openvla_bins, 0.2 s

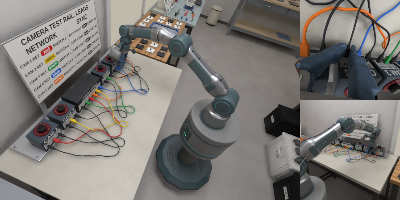R -210 -242 1229, -25 79 56, -27 50 -82, 11. Base. Camera 842, 17 -65 -74

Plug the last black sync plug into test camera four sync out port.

125 126 128 128 128 128 0 128 128 128
